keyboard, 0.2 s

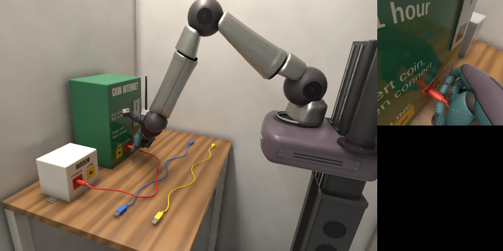R -201 425 842, -46 89 2, 2 -2 100, 5, tips 16 32 106, 18 61 107, 7 44 71, -10 41 61, -22 40 55. Camera 464, 2 34 94, 100 -6 0

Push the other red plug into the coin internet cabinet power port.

> d2 w1 z7 thumb 1 -2 0 index -1 1 0 middle -1 -1 2 ring 0 -1 1
